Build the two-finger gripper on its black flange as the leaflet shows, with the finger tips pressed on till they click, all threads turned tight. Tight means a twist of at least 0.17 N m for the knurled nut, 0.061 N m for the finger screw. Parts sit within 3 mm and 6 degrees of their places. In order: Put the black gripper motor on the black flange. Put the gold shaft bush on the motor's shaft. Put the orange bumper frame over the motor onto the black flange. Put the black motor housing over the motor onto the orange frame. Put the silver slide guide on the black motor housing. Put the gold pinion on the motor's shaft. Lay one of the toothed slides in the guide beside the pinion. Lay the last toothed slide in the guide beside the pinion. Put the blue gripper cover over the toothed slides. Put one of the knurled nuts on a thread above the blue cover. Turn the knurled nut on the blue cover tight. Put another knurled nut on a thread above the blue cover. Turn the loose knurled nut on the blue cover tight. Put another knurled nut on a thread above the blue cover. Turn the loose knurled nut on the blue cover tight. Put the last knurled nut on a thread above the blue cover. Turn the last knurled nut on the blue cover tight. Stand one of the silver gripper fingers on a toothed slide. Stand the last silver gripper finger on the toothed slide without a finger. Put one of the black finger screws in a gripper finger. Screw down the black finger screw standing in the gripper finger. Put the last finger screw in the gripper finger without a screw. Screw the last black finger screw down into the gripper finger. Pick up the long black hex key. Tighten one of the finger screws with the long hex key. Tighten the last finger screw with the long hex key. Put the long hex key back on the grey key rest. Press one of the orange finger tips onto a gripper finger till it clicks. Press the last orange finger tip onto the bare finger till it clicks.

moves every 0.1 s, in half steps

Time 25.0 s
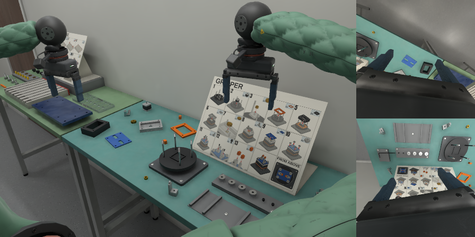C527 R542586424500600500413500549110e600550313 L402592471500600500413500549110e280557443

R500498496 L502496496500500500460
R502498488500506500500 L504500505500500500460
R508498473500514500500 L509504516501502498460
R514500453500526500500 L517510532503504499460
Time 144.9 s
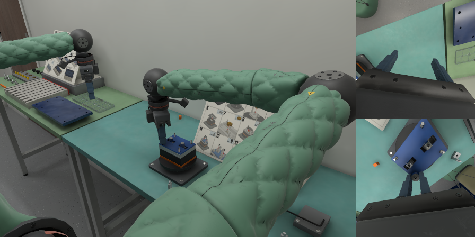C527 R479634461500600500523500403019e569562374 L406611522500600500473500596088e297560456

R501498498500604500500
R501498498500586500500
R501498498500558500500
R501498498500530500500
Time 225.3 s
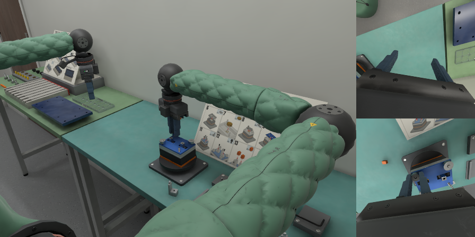C527 R490634472500600500553500415019e570580374 L406611522500600500473500596088e297561456

R501498498500614500500e489502512
R501498498500612500500
R501498498500608500500
R501498498500586500500
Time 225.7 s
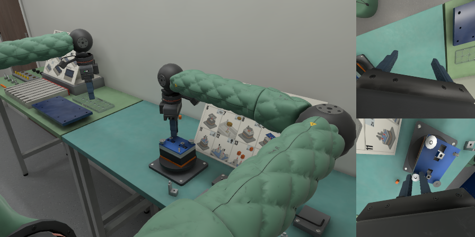C527 R490634472500600500473500404019e570580374 L406611522500600500473500596088e297561456

R501498498500560500500
R501498498500532500500
R501498498500512500500
hold
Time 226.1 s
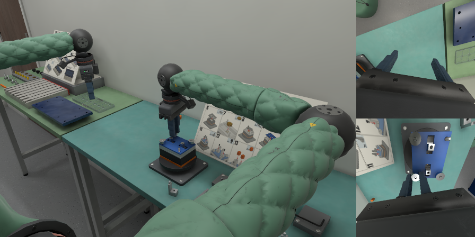C527 R490634472500600500448500415019e570580374 L406611522500600500473500596088e297561456

hold
R501498498500500500510
R501498498500500500505
hold
hold
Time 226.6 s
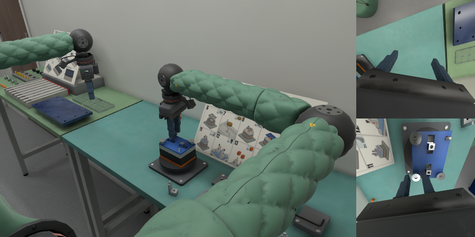C527 R490634473500600500447500415028e570580374 L406611522500600500473500596088e297561456

hold
hold
R500494496500480500500
R502490496500444500500
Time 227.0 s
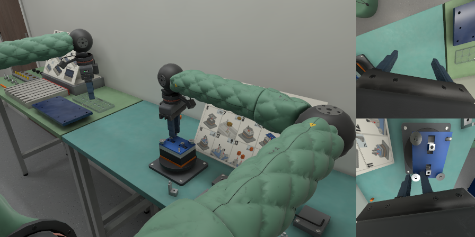C527 R490634473500600500452500412024e570580374 L406611522500600500473500596088e297561456

R502488496500416500500
R501488498500400500500
R499490497500390500500
R499492497500388500500
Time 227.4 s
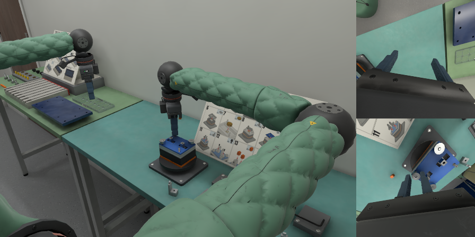C527 R490632473500600500521500402024e569579374 L406611522500600500473500596088e297561456

R500496496502390501500
R502498496502390501500
R502498496500390500500
R501496498500388500500e489500512
